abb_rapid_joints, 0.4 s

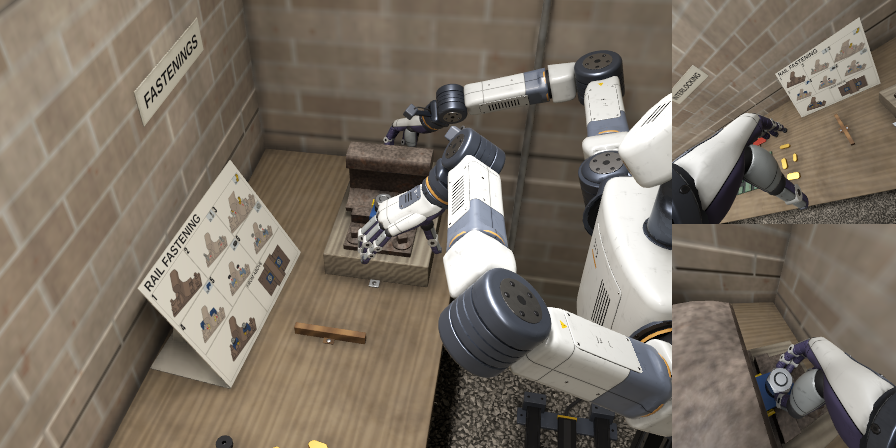R joints 71 102 -87 97 66 -39 71, 450 -650 158, 27 20 -94, 58 -81 -1, 31, tips 8 25 123, 25 70 125, 7 72 125, -10 43 56, -22 42 51. L joints 125 10 -91 105 -92 90 -85, 446 -69 399, 0 0 -100, -100 0 0, 96, tips 15 12 123, 21 -106 124, 4 -106 125, -13 -107 122, -28 -104 102. Torso joints 706. Base. Camera 458 796 1223, 8 -74 -66, -100 -6 -6
T_ROB_R: MoveAbsJ [71.1,102.1,-87.0,96.6,66.4,-38.7,70.5], vmax, fine, tool0;
T_ROB_R: g_MoveTo 31.4;
T_ROB_R: Set_thumb [8.3,24.9,123.0];
T_ROB_R: Set_index [25.1,70.1,125.2];
T_ROB_R: Set_middle [6.6,72.4,125.4];
T_ROB_R: Set_ring [-10.2,43.0,56.0];
T_ROB_R: Set_little [-22.0,42.0,51.2];
T_ROB_L: MoveAbsJ [125.3,10.4,-90.7,105.4,-91.9,89.5,-85.0], vmax, fine, tool0;
T_ROB_L: g_MoveTo 96.0;
T_ROB_L: Set_thumb [15.0,12.0,123.1];
T_ROB_L: Set_index [21.1,-105.6,124.2];
T_ROB_L: Set_middle [3.9,-106.2,125.3];
T_ROB_L: Set_ring [-12.6,-106.9,121.5];
T_ROB_L: Set_little [-28.2,-104.4,102.2];
Set_torso [706.3];
Set_base [0.0,0.0,0.0];

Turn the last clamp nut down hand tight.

T_ROB_R: MoveAbsJ [71.1,101.6,-86.9,98.7,58.7,-42.8,83.1], vmax, fine, tool0;
T_ROB_R: g_MoveTo 15.6;
T_ROB_R: Set_thumb [22.3,47.9,117.0];
T_ROB_R: Set_index [22.5,57.2,121.3];
T_ROB_R: Set_middle [5.9,57.9,120.1];
T_ROB_R: Set_ring [-10.8,42.6,55.5];
T_ROB_R: Set_little [-21.5,41.4,52.0];
T_ROB_L: MoveAbsJ [125.2,10.5,-90.7,105.4,-91.9,89.4,-85.1], vmax, fine, tool0;
